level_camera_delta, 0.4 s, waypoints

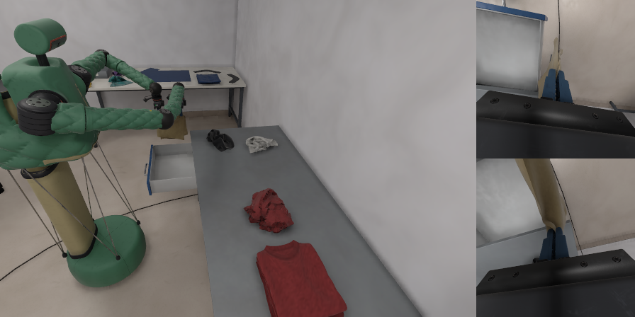R -401 842 1729, 0 100 1, -16 -1 99, 2. L -559 842 1698, 1 100 0, -15 0 99, 3. Base. Camera 1814, 3 58 81, 100 -5 0

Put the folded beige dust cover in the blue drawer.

R513626442500500500501 L514627441500500500499 B500500500
